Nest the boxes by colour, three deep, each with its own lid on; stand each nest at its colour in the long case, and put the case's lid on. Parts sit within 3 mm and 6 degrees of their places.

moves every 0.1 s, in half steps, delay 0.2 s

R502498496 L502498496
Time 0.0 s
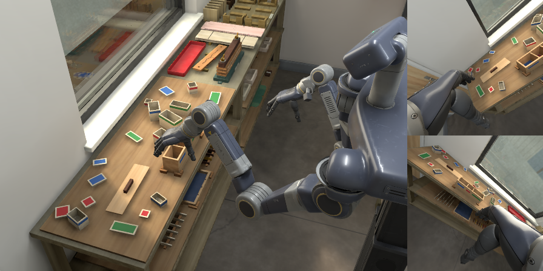C540 R576754583500600500407500536096t515488623i521606624m504606625r487607622l472604602e633762541 L474739513500600500593500464096t515512623i521394624m504394625r487393622l472396602e536740460

hold
Ri501500500r500489501l500498501
Ri502500500m501500500r500458494l502476507
Ri502500500m502500500r502437467l506446496
Rm502500500r503450448l507439468
Rl505462455
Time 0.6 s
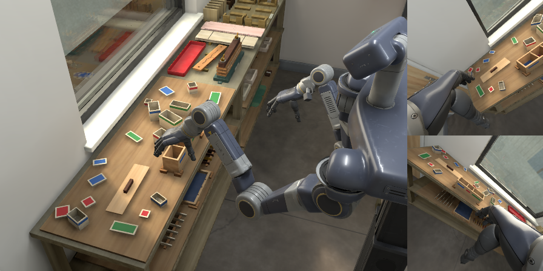C540 R576754583500600500407500536096t515488623i523605624m504606625r487576620l473589608e633762541 L474739513500600500593500464096t515512623i521394624m504394625r487393622l472396602e536740461

Rl501489465
Rl500500486
Rt500501500i500498501m500499500r500501495l500501494
R498488495t500509501i500488501m500491500 L502500483500504500500
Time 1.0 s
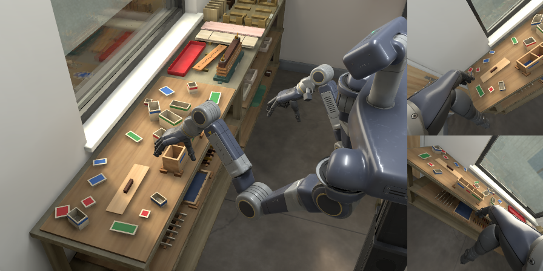C540 R576754583500600500407500536096t515488623i523606624m506606625r490540571l478538564e633762541 L474739513500600500593500464096t515512623i521394624m504394625r487393622l472396602e536740461

R492468489t500511501i500486501m500488500 L505498460500510500500
R477458475500502500500t500514501i501489500m500488500r500500499 L506498434502516501500
R458458459500506500500t500512500i501490500m500488500 L508498412500522500500
R441466444500508500500t500506500i500496500m500490500e481476564 L510500400500528500500
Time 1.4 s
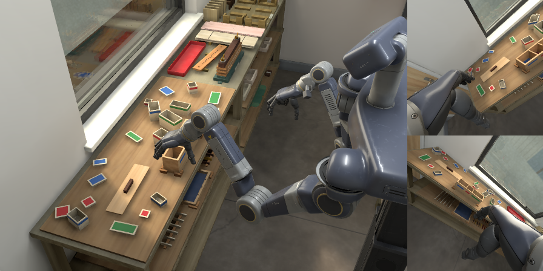C540 R574749581500600500407500536082t515497624i523592626m506596625r490541566l478539560e634761546 L475738508500600500591500459096t515512623i521394624m504394625r487393622l472396602e536741458

R431476436500510500500t500506500i500496500m500495500e484466572 L510500395500530500500
R428486435501510503500t500505500i500499500m500499500e482454580 L509500393500528500500
R429494435499510502500t500513500i500495500m500496500r500500498l500501498e469444588 L510500391501528498500
R429498435499512502500t500503500i500499500m500497500r500500499l500500499e447434588 L512498392499530497500
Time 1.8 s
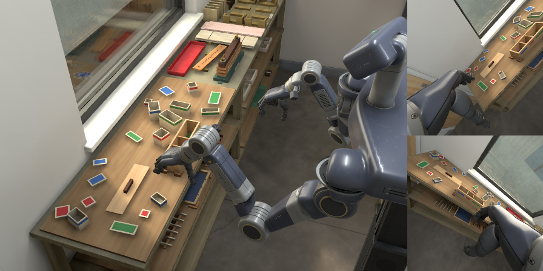C540 R560743569501600500409501542063t515507624i524586626m506586625r490540566l478539560e631755560 L477738486499600500581501441096t515512623i521394624m504394625r487393622l472396602e537748448

R429498435499512502500t500497500m500499500r500500501e424426580 L511498394498530499500
R434498440499510502500t500494500r500500501l501500501e413430562 L509500397500528500500
R442498446499508502500e414438542 L506500403500526500500e485498419
R452498453499508502500e422446526 L506498407498526499500e485494378
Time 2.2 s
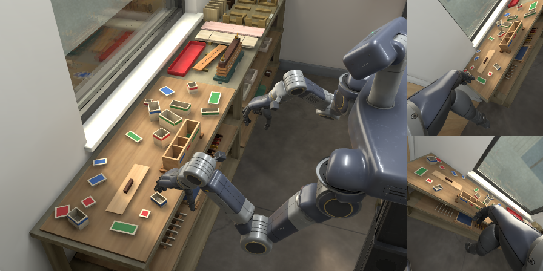C540 R545743555500600500413500549058t515511624i524584626m506584625r490540566l478539559e619740580 L479738462499600500566501425096t515512623i521394624m504394625r487393622l472396602e536750438

R461498462499506502500e436454517 L510500400498526499500e496488366
R473498473500504500500e454464511 L513500394501528498500e507482374
R489498486e478480504 L513500399501526498500e514478391
R499498497499502502500 L511500411500522500500e516476410
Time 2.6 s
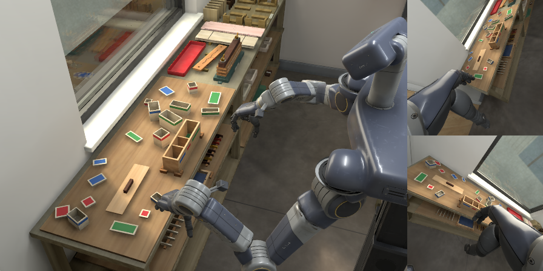C540 R534743546500600500415500553060t515509624i524585626m506584625r490540566l479539560e602728587 L480739441499600499549500413096t515512623i521394624m504394625r487393622l472396602e534749415

R504500502 L508500435500518500500e514480433
L506498456500512500500e508484457
L504498479e504490479
hold
